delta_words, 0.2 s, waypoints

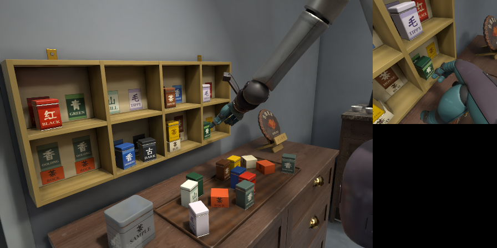R 105 193 846, -67 68 29, 39 0 92, 67, tips 15 5 124, 24 88 126, 6 88 125, -10 40 66, -22 39 60. Base. Camera 1241, -1 22 97, 100 4 0

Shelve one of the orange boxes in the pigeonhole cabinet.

R right 88 down 26 away 25 tipnear 1 ccw 14 tipright 4 open 1t500500500i500500500m500501500r500500500l500500500 B500500500
